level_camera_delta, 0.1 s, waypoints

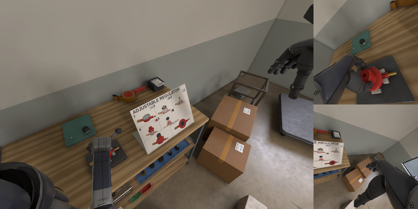R 344 203 302, 0 100 0, 21 0 98, 96, tips 15 -12 123, 21 106 124, 4 106 125, -13 107 122, -28 104 102. L -300 692 343, 1 100 -1, 78 -2 -62, 33, tips 16 -22 124, 23 -71 125, 5 -71 125, -10 -41 58, -21 -41 53. Base. Head 12 44. Camera 780, 0 70 72, 100 0 0

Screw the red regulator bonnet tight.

R500500500 L501500500501542500485t499470490i499515496m500516495r500500499l500499499 B500500500 E498498
